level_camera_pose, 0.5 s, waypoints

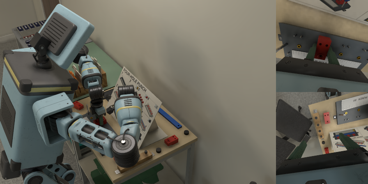R -85 1039 1105, 0 100 0, -52 0 85, 110. L -277 1236 1377, -1 100 0, 52 0 -86, 36. Base. Camera 1280, -2 60 80, 100 4 0
R479760526500600500448500585110 L431809594499600500552500414036 B500500500

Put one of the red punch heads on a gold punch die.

R479760526501600501448499585110 L431810594499600499552499414046
